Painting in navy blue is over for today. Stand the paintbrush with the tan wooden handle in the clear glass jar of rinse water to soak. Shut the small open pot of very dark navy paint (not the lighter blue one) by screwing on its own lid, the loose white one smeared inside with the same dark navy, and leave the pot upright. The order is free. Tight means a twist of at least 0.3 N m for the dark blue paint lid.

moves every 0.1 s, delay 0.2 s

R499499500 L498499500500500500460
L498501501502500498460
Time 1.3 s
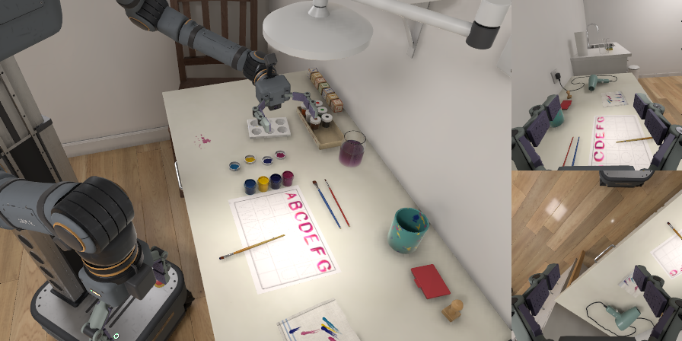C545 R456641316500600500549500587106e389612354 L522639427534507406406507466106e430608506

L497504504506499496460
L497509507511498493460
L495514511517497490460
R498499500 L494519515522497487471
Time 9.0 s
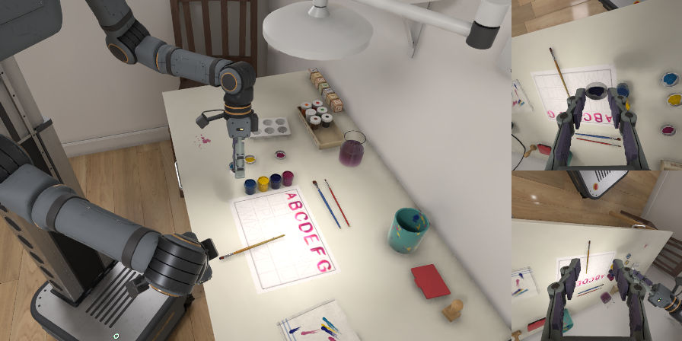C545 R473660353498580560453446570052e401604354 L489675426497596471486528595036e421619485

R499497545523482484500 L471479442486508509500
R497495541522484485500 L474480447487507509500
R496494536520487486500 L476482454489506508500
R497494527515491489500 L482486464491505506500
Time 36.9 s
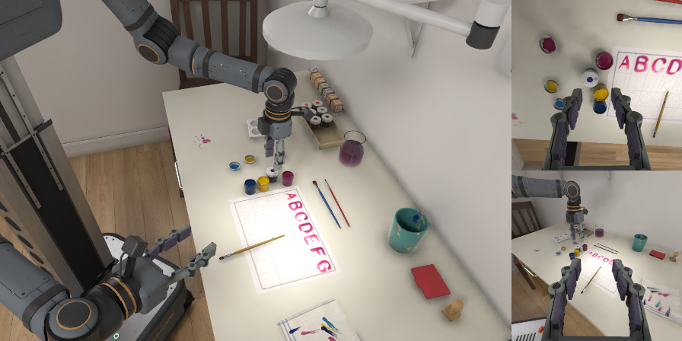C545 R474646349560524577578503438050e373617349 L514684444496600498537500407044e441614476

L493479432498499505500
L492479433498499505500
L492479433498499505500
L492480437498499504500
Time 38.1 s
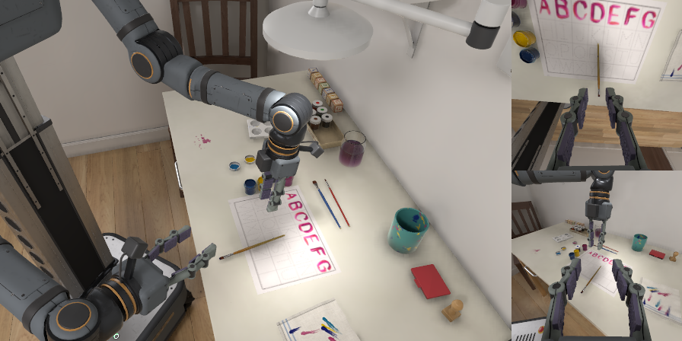C545 R474646349560524577578503438050e373617350 L509669395484599494539501408028e448606441

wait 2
R499503501e502503499 L499503501e503502499
R499510501e502511499 L499511501e503509499
R499520501e503519499 L499520501e503517499
R499529501e504524499 L499529501e503523499
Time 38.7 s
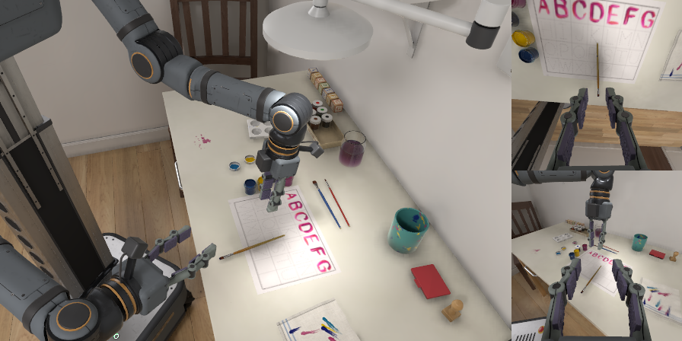C545 R474646349560524577578503438050e373617350 L509669395484599494539500408028e448606441

R500531500e504526499 L499531500e503525499
R500531500e503527499 L499531500e503525499
R499528500e502527499 L499528500500500500500e503526499
R499527501e502528500 L499527501e502526499
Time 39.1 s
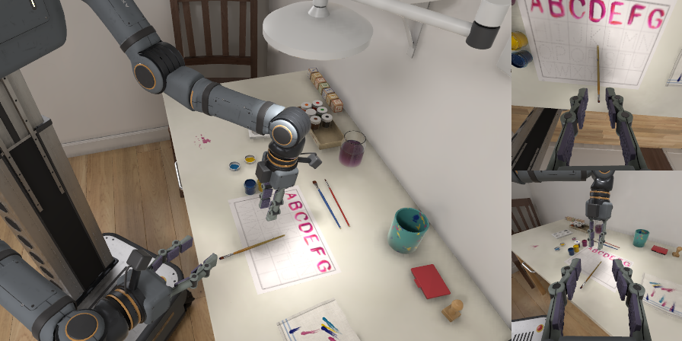C545 R474655349560524577578503438050e373623350 L509678395484599494539500408028e448612441

R499527501e502528500 L499527501e502527499
R499527501e502528500 L499527501e502527499
R499525501e501528499 L499525501e502527499
R499519501e500527499 L499520501e501527499
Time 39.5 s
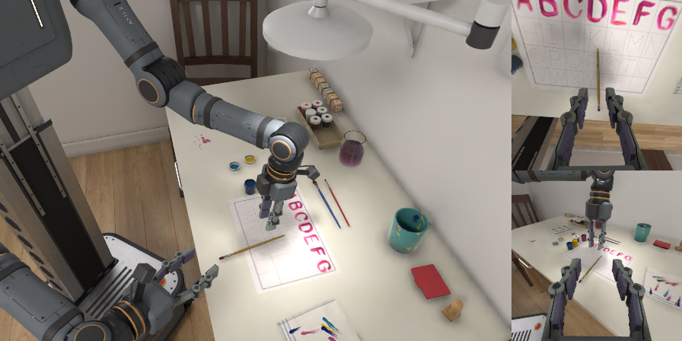C545 R474664349560524577578503438050e373632349 L509687395484599494539501408028e448621441

R499511501
hold
hold
hold
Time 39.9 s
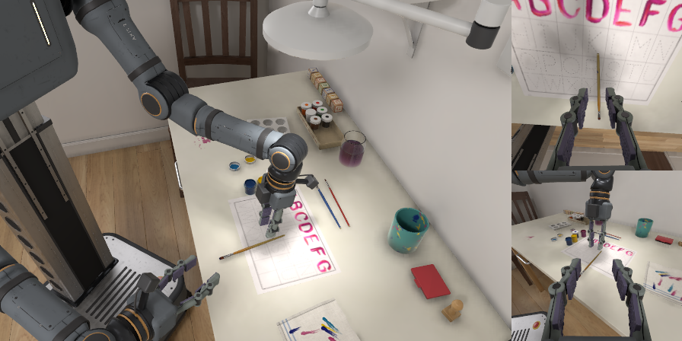C545 R474671349560524577578503438050e373641350 L509693395484599494539501408028e448630441

L499508499500500500486
L498516498499500500500
L498524497
L498526498
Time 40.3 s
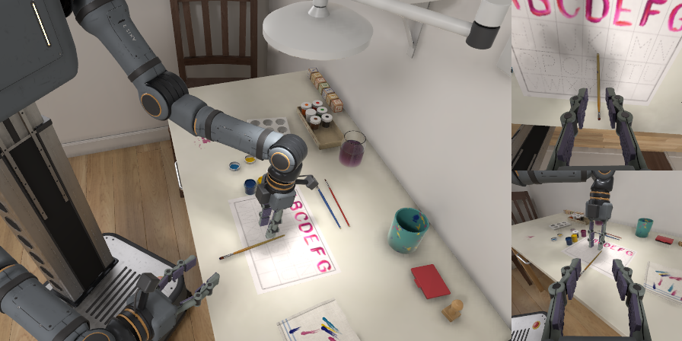C545 R474671349560524577578503438050e373642350 L509695395484599494539501408028e448630441

L499522499
L499517500
L499511501
L499508501
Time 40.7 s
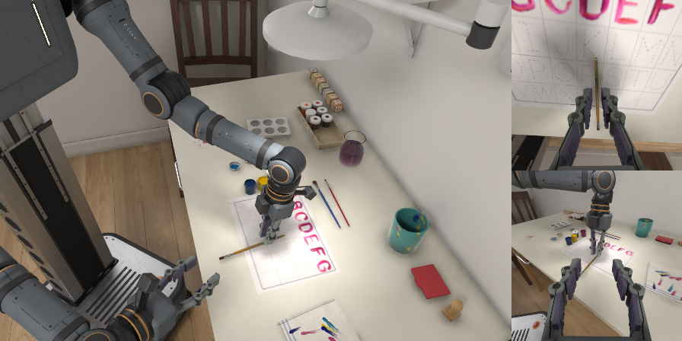C545 R474671349560524577578503438050e373642350 L508703394484598493539500408014e449629440

L499505501
hold
hold
L499502501
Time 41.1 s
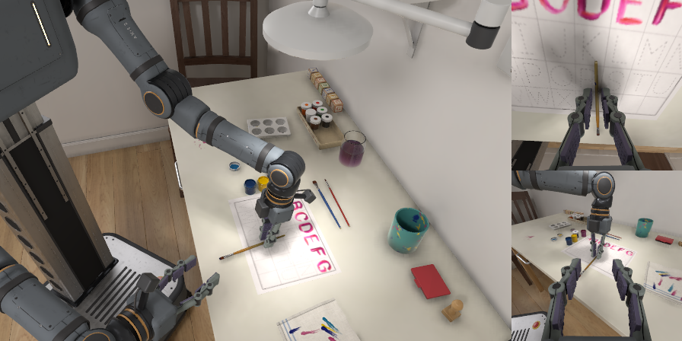C545 R474671349560524577578503438050e373642350 L508705394484598493539500408014e450628440

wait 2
L499501501
L499501501500500500493
L499500501500500500493
L498500501500500500493
hold
